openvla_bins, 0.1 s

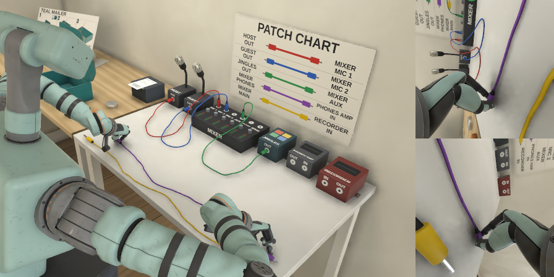R 158 302 966, 38 91 13, 73 -39 56, 1, tips 11 29 104, 13 47 106, 5 37 56. L -341 4 1412, -33 44 84, -80 34 -49, 1, tips 11 -29 105, 13 -47 106, 5 -37 55. Base. Camera 1554, 3 -85 -53

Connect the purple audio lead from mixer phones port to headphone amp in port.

128 123 125 128 128 128 0 127 127 128 128 129 129 128 128 128 129 122 123 128 128 128 0 128 130 129 128 126 129 128 128 128 128 128 128
